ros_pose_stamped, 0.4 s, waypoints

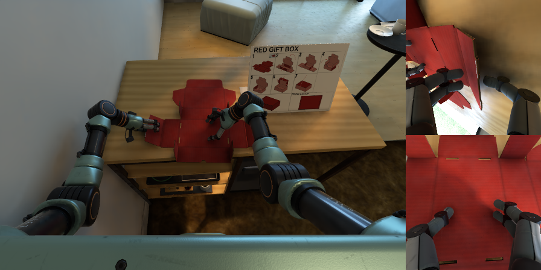R 594 -33 842, 6 59 -80, 100 -1 7, 73, tips 0 -46 145, 12 45 147, -12 45 146. L 591 222 845, 25 -53 -81, 18 85 -50, 32, tips 0 25 130, 12 -24 131, -12 -24 131. Base. Head 0 57. Camera 118 0 1533, 54 0 -84, 0 -100 0
right_pose: {position: {x: 0.5936, y: -0.0335, z: 0.8422}, orientation: {x: -0.666, y: -0.677, z: -0.246, w: 0.195}}
right_gripper: {position: 0.0733}
right_thumb: {thumb_x: 0.0000, thumb_y: -0.0457, thumb_z: 0.1454}
right_index: {index_x: 0.0115, index_y: 0.0447, index_z: 0.1465}
right_middle: {middle_x: -0.0115, middle_y: 0.0446, middle_z: 0.1463}
left_pose: {position: {x: 0.5915, y: 0.2222, z: 0.8448}, orientation: {x: 0.051, y: 0.949, z: -0.272, w: 0.148}}
left_gripper: {position: 0.0316}
left_thumb: {thumb_x: 0.0000, thumb_y: 0.0248, thumb_z: 0.1297}
left_index: {index_x: 0.0115, index_y: -0.0238, index_z: 0.1306}
left_middle: {middle_x: -0.0115, middle_y: -0.0240, middle_z: 0.1309}
base: {forward: 0.0000, left: 0.0000, turn_left: 0.000}
head: {pan: -0.002, tilt: 0.999}

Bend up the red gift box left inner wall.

right_pose: {position: {x: 0.5923, y: -0.0337, z: 0.8302}, orientation: {x: -0.667, y: -0.678, z: -0.245, w: 0.191}}
right_gripper: {position: 0.0582}
right_thumb: {thumb_x: 0.0000, thumb_y: -0.0410, thumb_z: 0.1456}
right_index: {index_x: 0.0115, index_y: 0.0447, index_z: 0.1466}
right_middle: {middle_x: -0.0115, middle_y: 0.0466, middle_z: 0.1472}
left_pose: {position: {x: 0.5943, y: 0.2221, z: 0.8417}, orientation: {x: 0.049, y: 0.951, z: -0.268, w: 0.147}}
left_gripper: {position: 0.0317}
left_thumb: {thumb_x: 0.0000, thumb_y: 0.0248, thumb_z: 0.1296}
left_index: {index_x: 0.0115, index_y: -0.0232, index_z: 0.1310}
left_middle: {middle_x: -0.0115, middle_y: -0.0243, middle_z: 0.1310}
base: {forward: 0.0000, left: 0.0001, turn_left: 0.000}
